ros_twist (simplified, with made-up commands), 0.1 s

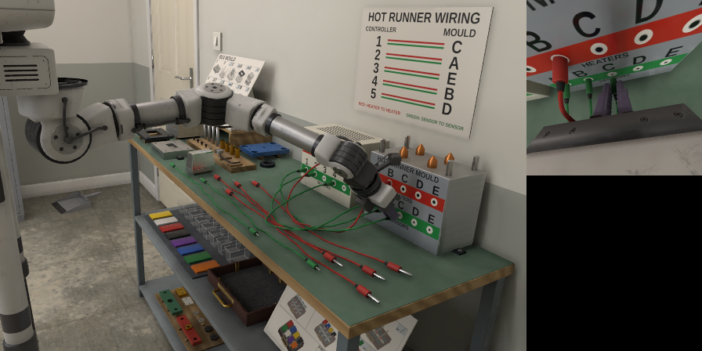R 941 -263 66, 70 2 -71, 1 -100 -2, 11. Base. Camera 147 -995 505, 48 82 -32, 87 -50 3

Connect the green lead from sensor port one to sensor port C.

twist: {linear: {x: 0.032, y: 0.001, z: -0.004}, angular: {x: 0.00, y: 0.00, z: 0.00}}
gripper: {position: 0.000}
cmd_vel: {linear: {x: 0.000, y: 0.000}, angular: {z: 0.00}}
